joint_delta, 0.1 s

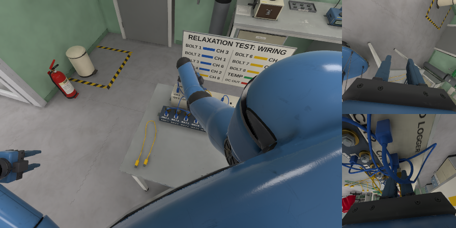R joints 28 42 40 -31 -97 114, 496 -564 994, -44 -35 -83, 62 -78 0, 15. L joints 17 14 112 26 -106 -134, 556 265 1124, 40 -32 -86, 67 -54 51, 40. Torso joints 838. Base. Head -36 57. Camera 87 -41 1750, 44 -32 -84, -58 -81 0

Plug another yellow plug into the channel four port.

R500505480501513507485 L500500500500500500500 B500500500 E501500
